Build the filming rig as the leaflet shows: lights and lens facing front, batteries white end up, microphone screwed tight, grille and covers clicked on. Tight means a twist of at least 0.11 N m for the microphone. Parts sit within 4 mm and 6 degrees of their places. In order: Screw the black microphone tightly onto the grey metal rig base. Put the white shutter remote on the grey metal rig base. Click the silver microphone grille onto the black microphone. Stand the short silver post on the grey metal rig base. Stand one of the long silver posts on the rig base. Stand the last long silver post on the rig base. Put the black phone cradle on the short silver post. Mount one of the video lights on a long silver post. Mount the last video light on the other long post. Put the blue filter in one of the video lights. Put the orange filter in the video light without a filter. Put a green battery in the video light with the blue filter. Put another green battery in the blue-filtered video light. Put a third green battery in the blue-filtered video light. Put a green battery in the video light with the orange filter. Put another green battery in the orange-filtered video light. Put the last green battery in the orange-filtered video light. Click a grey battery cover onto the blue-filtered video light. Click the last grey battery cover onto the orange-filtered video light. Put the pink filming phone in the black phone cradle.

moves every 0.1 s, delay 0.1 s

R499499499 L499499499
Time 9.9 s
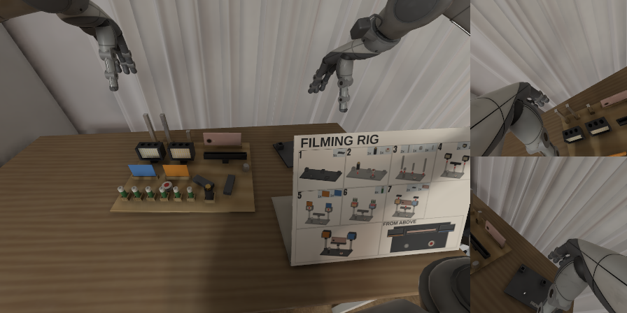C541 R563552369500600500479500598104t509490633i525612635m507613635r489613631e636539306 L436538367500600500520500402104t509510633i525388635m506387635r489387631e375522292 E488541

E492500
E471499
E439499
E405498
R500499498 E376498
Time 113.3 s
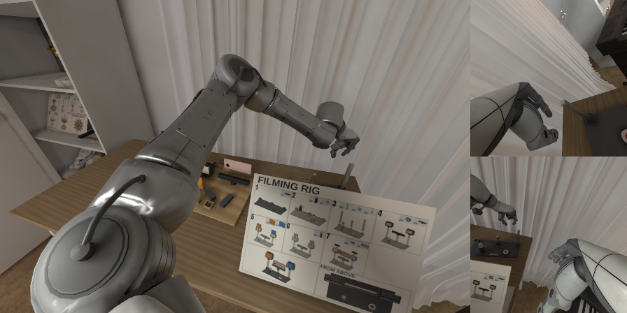C533 R634569306474595514556504583104t509490633i525612635m507613635r489613631e644559199 L603600410507595529405515474014t515470634i517428635m507453577r489456568e490525368 E546533

L451501514498482497500i499500500m500500502r500501502
L453501513498481497500e468508507
L455500513498481497500e472505504
L457501512498481497500e476505503
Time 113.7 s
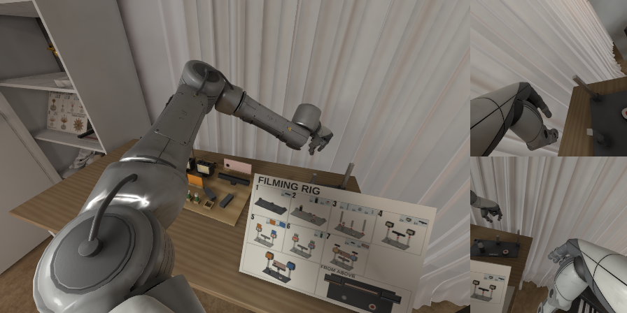C533 R634569306474595514556504583104t509490633i525612635m507613635r489613631e644559199 L583600416504596528416519449013t515470634i516428636m507453580r489457571e473527371 E546533

L458501512498481497500e478505502
L459500512498482497500e480504501
L460500512498482497500e482503500
L461500512498481497500
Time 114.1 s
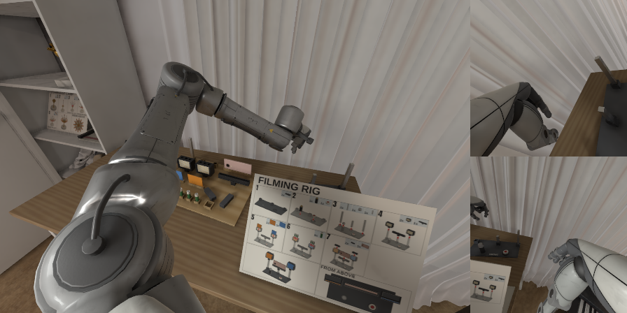C533 R634569306474595514556504583104t509490633i525612635m507613635r489613631e644559199 L567600421503596526431521430013t515470634i516428636m507453580r489457571e464528371 E546533

L461500511499481497500
L462499511499481497500
L462499511498481497500
L463500511498481497500
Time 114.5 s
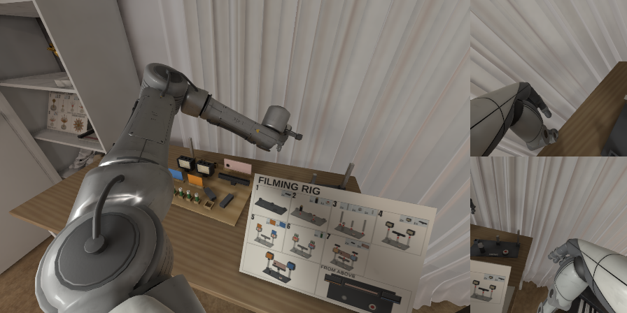C533 R635569306474595514556504583104t509490633i525612635m507613635r489613631e644559199 L549600428501597524457522413013t515470634i516428636m507453580r489457571e453529370 E546533

L463500511498481498500e491499498
L463499511498481498500
L463499511499482497500
L463499511499481497500
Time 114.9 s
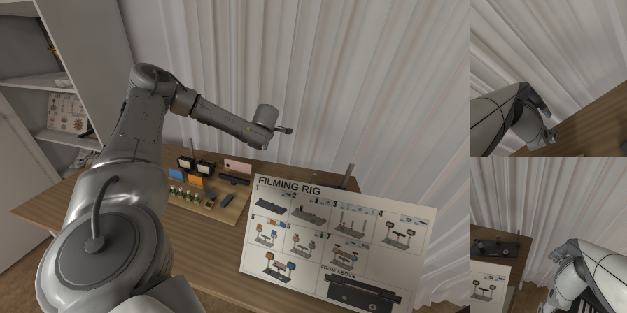C533 R635569306474595514556504583104t509490633i525612635m507613635r489613631e644559199 L534600433499598521483521404013t515470634i516428636m507453580r489457571e446528369 E546533

L463499511498481497500
L463499511498481497500
L463500511499482497500e496500499
L462499511499482497500
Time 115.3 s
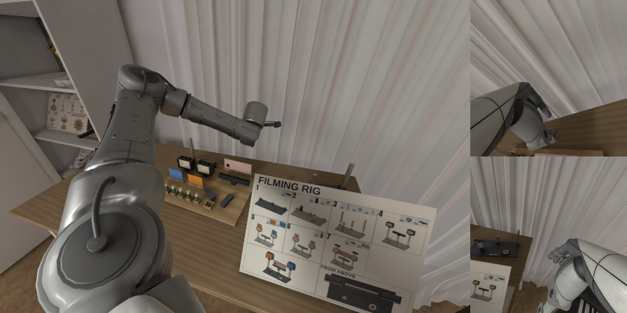C533 R635569306474595514556504583104t509490633i525612635m507613635r489613631e644559199 L518601438500598519511518402013t515470634i516428636m507453580r489457571e440529367 E546533

L462498511499481497500
L461499511498481497500
L461499512498481497500
L460499512498481497500
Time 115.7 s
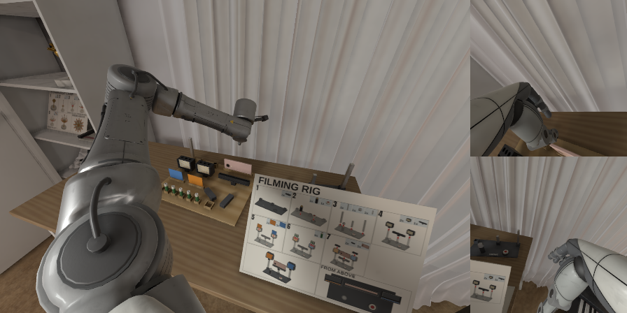C533 R635569306474595514556504583104t509490633i525612635m507613635r489613631e644559199 L502601443500599516537515408013t515470634i516428636m507453580r489457571e436529366 E546533

L459499512499481497500
L458499512499482497500e501501501
L456498513499481497500
L456498513498481497500
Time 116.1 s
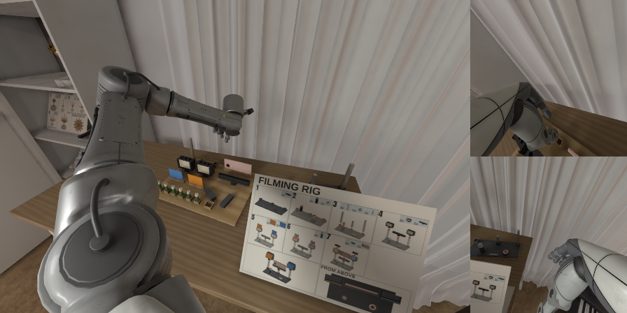C533 R635569306474595514556504583104t509490633i525612635m507613635r489613631e644559199 L485601449501599514561510421013t515470634i516428636m507453580r489457571e432529364 E546533

L454499514498482497500
L452499515499482497500
L449499515499481498500
L448498515499482498500
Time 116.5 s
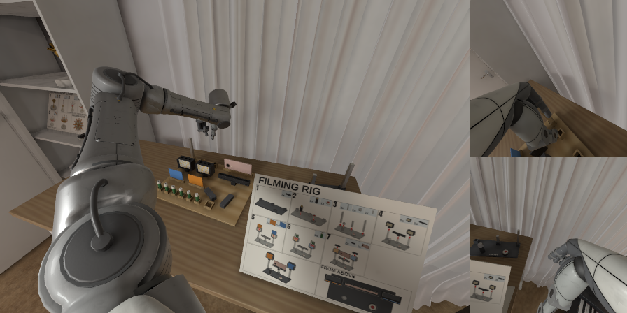C533 R635569306474595514556504583104t509490633i525612635m507613635r489613631e644559199 L466601456503599512580504440013t515470634i516428636m507453580r489457571e430530364 E546533

L451499514499485498500e510505506
L458500512499487498500
L471502508500491499500
L482505504500495500500
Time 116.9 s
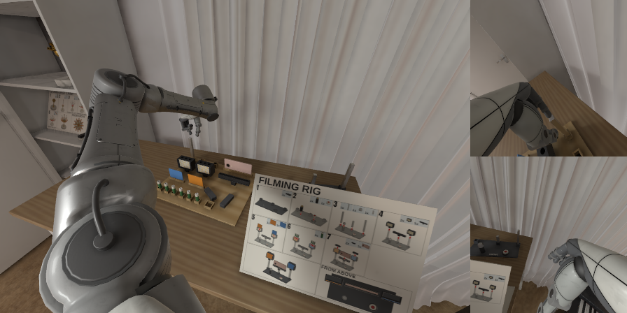C533 R635569306474596514556504583104t509490633i525612635m507613635r489613631e645559199 L447601462505599510591500459013t515470634i516428636m507453580r489457571e431531364 E546533

L492503500
L497500499
hold
hold
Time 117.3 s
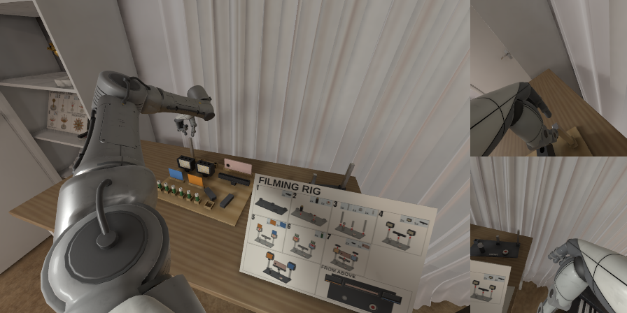C533 R635569306474595514556504583104t509490633i525612635m507613635r489613631e644559199 L443603464504599510592500461013t515470634i516428636m507453580r489457571e431532365 E546533

hold
L500499497
L501504497
L501514497501499500500
L502521497
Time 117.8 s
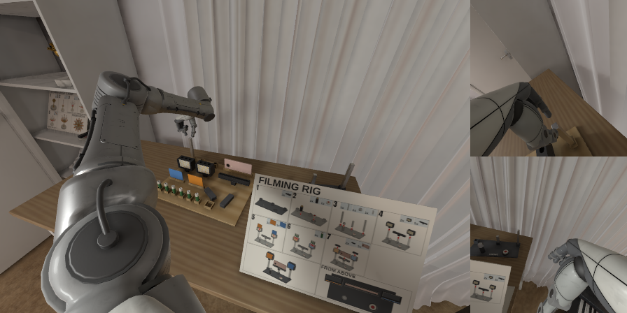C533 R635569306474595514556504583104t509490633i525612635m507613635r489613631e644559199 L444605463504599510592500461013t515470634i516428636m507453580r489457571e431533365 E546533

L501520497
L501513497
L500505497
hold
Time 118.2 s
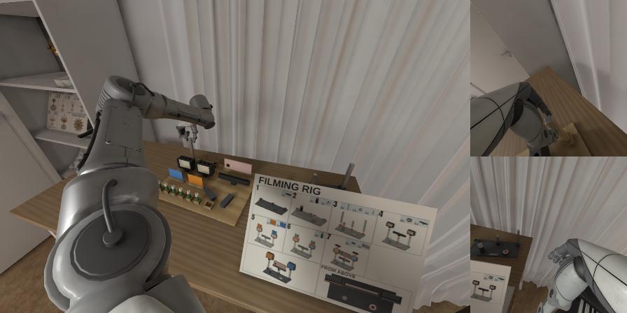C533 R635569306474595514556504583104t509490633i525612635m507613635r489613631e644559199 L444612463504599511592501462013t515470634i516428636m507453580r489457571e432535366 E546533

hold
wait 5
Lt500498501i500504500
Lt500497501i500506500
Lt501496500
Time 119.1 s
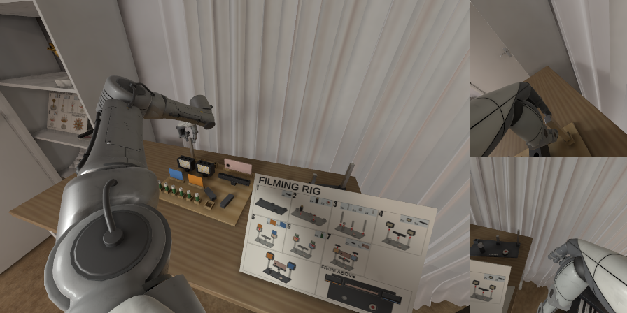C533 R635569306474595514556504583104t509490633i525612635m507613635r489613631e644559199 L444612463504599511592500462010t515469635i516432636m507453580r489457571e432535366 E546533

Lt501495500i501506500
Lt501495500i501506500
Lt501496500i501506500
Lt500499499i500503499
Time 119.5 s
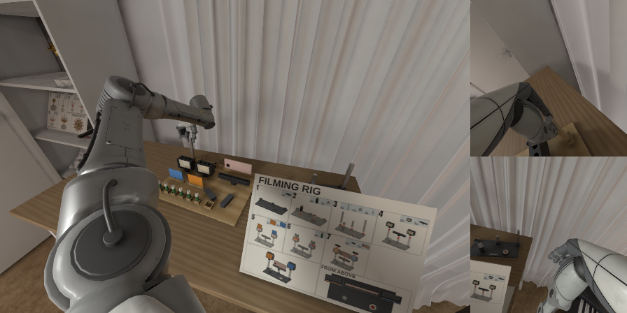C533 R635569306474595514556504583104t509490633i525612635m507613635r489613631e644559199 L444612463504599511592500462003t516465635i517437636m507453580r489457571e432535366 E546533

Lt501491497i501509496m500500499r500500499
Lt502483495i503515494m500500496r500500497
Lt502479493i503519492
Lt502480493m500500497r500500497
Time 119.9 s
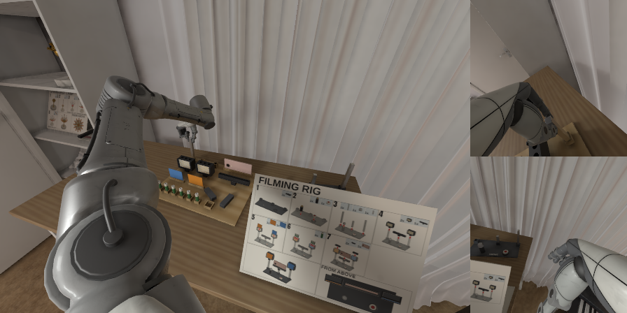C533 R635569306474595514556504583104t509490633i525612635m507613635r489613631e644559199 L444612463504599511592500462001t516463634i517439635m507453577r489457569e432535366 E546533

Lt502480493m500500497r500500497
L500498498t502481493m500500497r500500497
Lt502481493m500500497r500500497
Lt502481493m500500497r500499497
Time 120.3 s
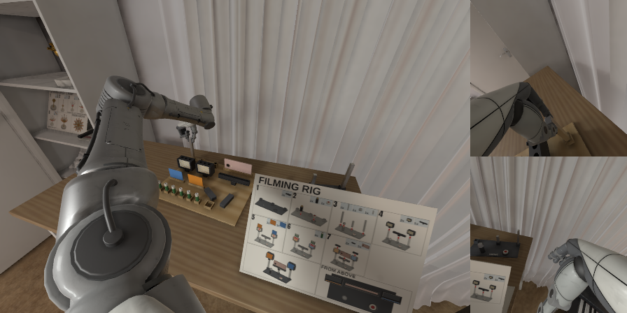C533 R635569306474595514556504583104t509490633i525612635m507613635r489613631e644559199 L444612463504599511592500462001t516463634i517439635m507452573r489457565e432535366 E546533

Lt502481493m500500497r500499497
Lt502481493m500500497
Lt502481493m500500497r500499498
Lt502481493m500499497
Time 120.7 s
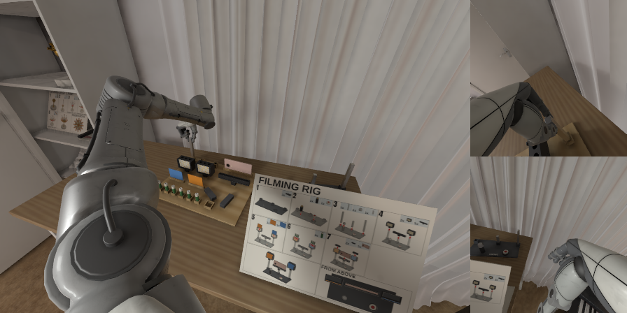C533 R635569306474595514556504583104t509490633i525612635m507613635r489613631e644559199 L444612463504599511592501462001t516463634i517439635m507452569r489455562e432535366 E546533

Lt502481493r500499499
L500496497t502481493r500498499
L500491497t501481493
L500485498t501481493
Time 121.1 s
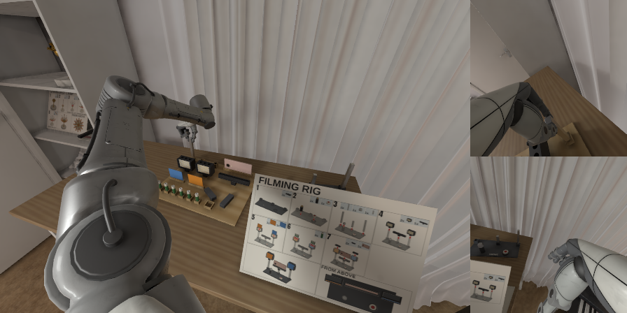C533 R635569306474595514556504583104t509490633i525612635m507613635r489613631e644559199 L444611463504599511592501462002t516463634i517439635m507451568r489453560e431534365 E546533

L500479498t501481493
L500478498t501481493
L500481497t501481493
L500488498t501481493
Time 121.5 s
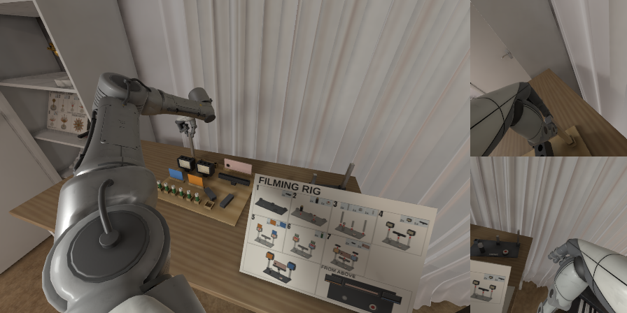C533 R635569306474595514556504583104t509490633i525612635m507613635r489613631e644559199 L444604463504599511592500462002t516463634i517439635m507451568r489453560e431533365 E546533

L499494498500499500500t501481493
Lt501481493
Lt501481493
Lt501481493
